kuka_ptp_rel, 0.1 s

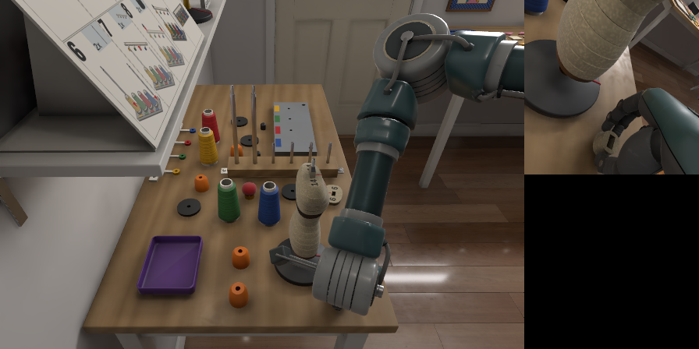R joints 84 38 -127 107 -105 90 2, 387 -221 20, -5 1 -100, -30 -96 0, 26, tips 16 26 124, 24 66 125, 7 66 125, -10 42 58, -22 41 53. Torso joints 736. Base. Camera 475 139 591, 13 -76 -63, -99 -16 -1

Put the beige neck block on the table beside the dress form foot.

PTP_REL {A1 -0.23, A2 -0.13, A3 -0.04, A4 -0.28, A5 -0.11, A6 -0.16, A7 -0.03}
GRIP(10.9)
